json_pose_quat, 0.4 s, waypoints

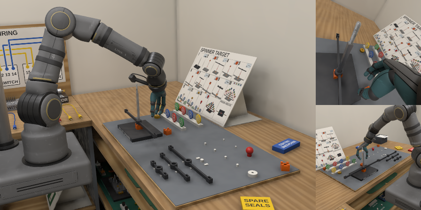R 459 56 95, -20 4 -98, 76 63 -13, 31, tips 12 17 104, 20 61 106, 5 61 105. Base. Camera -5 -1045 487, 38 88 -29, 91 -41 -4
{"arm": {"position": [0.459, 0.056, 0.095], "rotation": [0.100, -0.427, -0.898, 0.026], "gripper": 0.031, "thumb": [0.012, 0.017, 0.104], "index": [0.020, 0.061, 0.106], "middle": [0.005, 0.061, 0.105]}, "base": [0.000, 0.000, 0.000]}

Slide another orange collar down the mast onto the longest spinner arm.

{"arm": {"position": [0.490, 0.046, 0.092], "rotation": [0.153, -0.212, -0.965, 0.024], "index": [0.020, 0.060, 0.106]}}
